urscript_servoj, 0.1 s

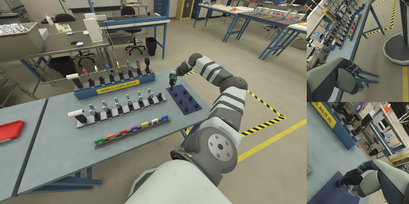R joints 102 84 83 80 59 9 -78, 484 -575 96, -1 -1 -100, 94 -33 -1, 36, tips 13 15 104, 20 64 105, 5 64 105, -8 34 55. L joints 157 26 -89 115 -65 -47 -100, 197 481 159, -8 9 -99, -61 79 12, 30, tips 13 -18 104, 17 -60 105, 3 -60 105, -11 -61 103. Torso joints 714. Base. Head -41 50. Camera 110 -51 602, 48 -42 -77, -66 -75 0
servoj([1.7739, 1.4641, 1.4462, 1.3906, 1.0325, 0.1616, -1.3584]) # right
rq_move(142) # right
set_thumb([0.013, 0.015, 0.104]) # right
set_index([0.020, 0.064, 0.105]) # right
set_middle([0.005, 0.064, 0.105]) # right
set_ring([-0.008, 0.034, 0.055]) # right
servoj([2.7393, 0.4605, -1.5615, 2.0104, -1.1313, -0.8222, -1.7475]) # left
rq_move(161) # left
set_thumb([0.013, -0.018, 0.104]) # left
set_index([0.017, -0.060, 0.105]) # left
set_middle([0.003, -0.060, 0.105]) # left
set_ring([-0.011, -0.061, 0.103]) # left
set_torso([0.714])
set_base([0.000, 0.000, 0.0000])
set_head([-0.7152, 0.8796])

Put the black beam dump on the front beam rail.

servoj([1.7715, 1.4637, 1.4440, 1.3927, 1.0288, 0.1622, -1.3562]) # right
rq_move(169) # right
set_thumb([0.013, 0.019, 0.104]) # right
set_index([0.020, 0.059, 0.105]) # right
set_middle([0.005, 0.059, 0.105]) # right
set_ring([-0.008, 0.033, 0.055]) # right
rq_move(162) # left
set_thumb([0.012, -0.018, 0.104]) # left
set_middle([0.003, -0.061, 0.106]) # left
set_ring([-0.011, -0.061, 0.102]) # left
set_base([0.000, 0.000, 0.0005])
